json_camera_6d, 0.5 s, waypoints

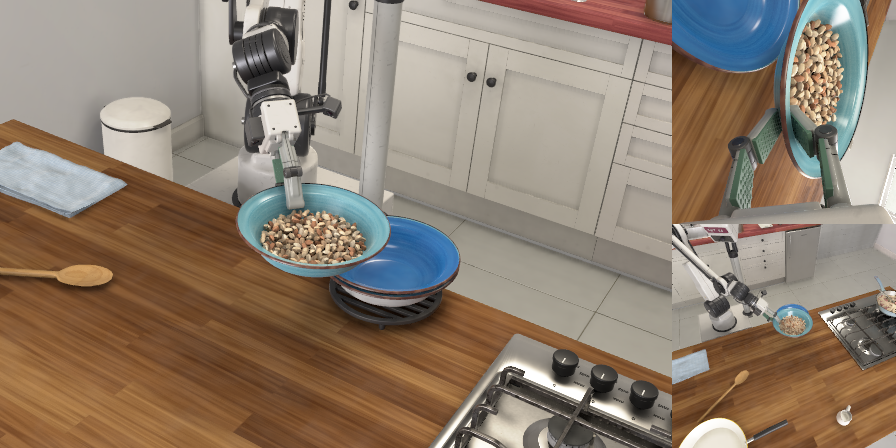R -63 -29 1330, 21 94 -27, 26 -32 -91, 6. Base. Camera 834, 6 -85 -52
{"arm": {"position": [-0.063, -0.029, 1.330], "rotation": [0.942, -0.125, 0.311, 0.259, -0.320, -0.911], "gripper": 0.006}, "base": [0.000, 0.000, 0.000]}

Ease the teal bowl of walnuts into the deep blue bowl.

{"arm": {"position": [0.048, -0.062, 1.399], "rotation": [0.884, -0.200, 0.423, 0.338, -0.353, -0.873], "gripper": 0.000}, "base": [0.000, 0.000, 0.000]}
